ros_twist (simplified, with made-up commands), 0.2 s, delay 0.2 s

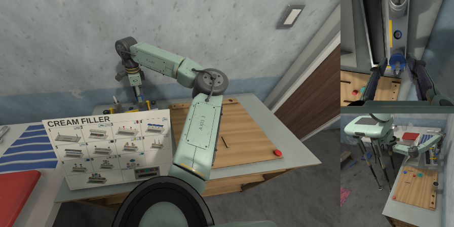R 767 97 929, -1 0 -100, 98 18 -1, 49. Base. Head -7 47. Camera 235 -10 1341, 68 -9 -73, -13 -99 0

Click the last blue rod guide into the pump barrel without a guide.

twist: {linear: {x: -0.008, y: -0.010, z: 0.111}, angular: {x: 0.00, y: 0.00, z: 0.00}}
gripper: {position: 0.049}
cmd_vel: {linear: {x: 0.000, y: 0.000}, angular: {z: 0.00}}
head: {pan: 0.00, tilt: 0.00}
